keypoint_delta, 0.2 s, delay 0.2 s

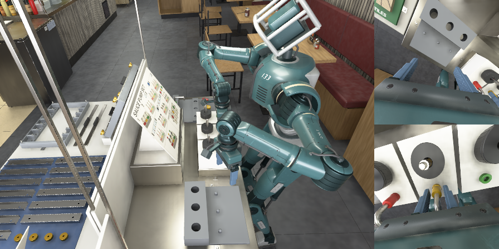R 122 754 950, 0 100 0, 1 0 100, 33. L 98 661 581, 0 100 -1, -34 0 94, 90. Base. Camera 913, -4 61 79, 100 6 0

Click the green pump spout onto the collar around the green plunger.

R500488500500500496500499505 L500501500500499500500499501
